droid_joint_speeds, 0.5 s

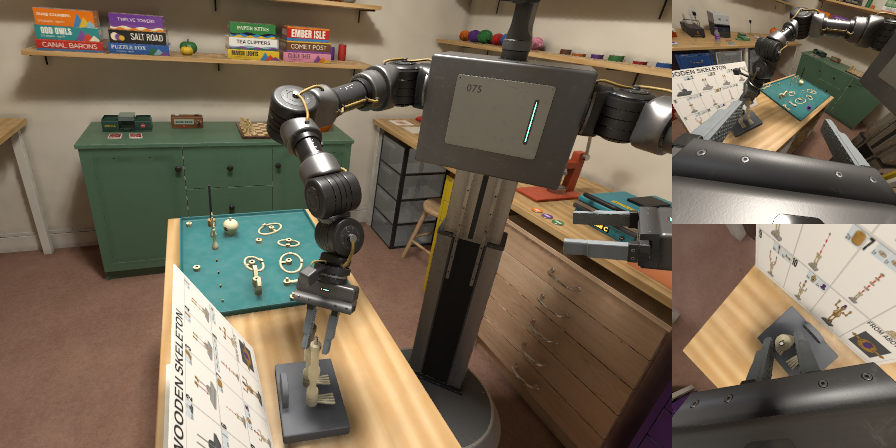R joints 84 23 -111 83 -47 -24 -44, 661 -173 179, 47 8 -88, 16 -99 0, 29. L joints 85 56 -85 97 -32 52 -116, 526 183 467, -13 -95 -28, -99 13 0, 110. Torso joints 875. Base. Camera 1179 77 726, -81 -36 -45, -44 89 8

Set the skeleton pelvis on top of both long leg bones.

[0.13, 0.10, 0.06, 0.25, -0.18, -0.03, 0.15, 0.74, 0.00, 0.00, 0.00, 0.00, 0.00, 0.00, 0.00, 0.00, 0.000, 0.000, 0.000, 0.000]
